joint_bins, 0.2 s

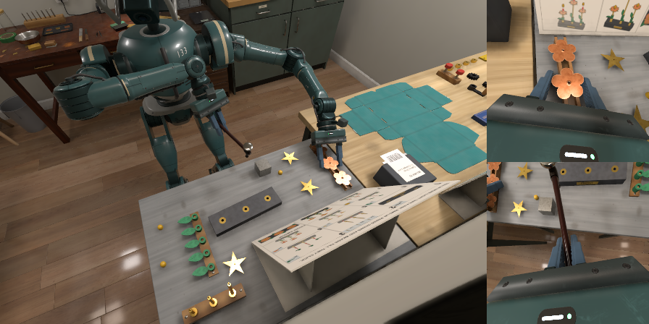R joints 109 5 -91 110 -103 83 89, 394 92 145, 49 16 -85, 31 -95 0, 13. L joints 38 70 -42 88 -97 35 -11, 591 422 15, 76 -25 -60, -31 -95 0, 55. Torso joints 287. Base. Camera 934 -53 694, -56 23 -79, 40 92 -2

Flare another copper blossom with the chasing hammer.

128 128 128 128 128 128 128 0 130 129 129 129 131 132 126 105 128 128 128 128
